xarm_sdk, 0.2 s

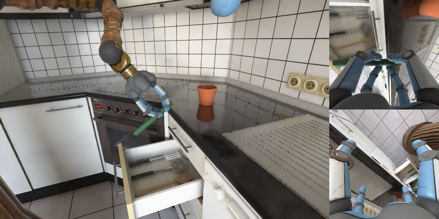R 517 -502 666, 0 0 -100, 0 100 0, 195, tips 0 -110 179, 109 0 179, 0 109 179, -109 0 179. L 606 90 365, 57 -13 -81, 67 65 37, 29, tips 0 24 177, 23 1 177, -2 -24 177, -24 -1 177. Camera 423 -521 636, 28 88 -39, 95 -32 -4
right.set_servo_cartesian([516.6, -502.4, 665.8, -179.9, -0.1, -180.0])
right.set_gripper_position(850)
right.move_thumb(0.0, -109.6, 178.9)
right.move_index(109.4, 0.0, 179.0)
right.move_middle(0.0, 109.4, 179.0)
right.move_ring(-109.4, 0.0, 179.0)
left.set_servo_cartesian([605.6, 89.8, 365.2, 155.6, 27.4, 122.3])
left.set_gripper_position(125)
left.move_thumb(0.0, 24.3, 177.2)
left.move_index(22.7, 1.1, 176.8)
left.move_middle(-1.9, -24.1, 177.4)
left.move_ring(-23.8, -1.4, 177.2)

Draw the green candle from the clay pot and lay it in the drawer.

right.set_servo_cartesian([516.5, -502.7, 665.1, -179.9, -0.1, -180.0])
left.set_servo_cartesian([593.8, 81.3, 314.2, 161.4, 21.4, 127.2])
left.set_gripper_position(60)
left.move_thumb(-0.5, 12.3, 171.0)
left.move_index(8.1, -10.2, 168.8)
left.move_middle(9.1, -5.1, 166.4)
left.move_ring(-5.3, 10.9, 166.3)
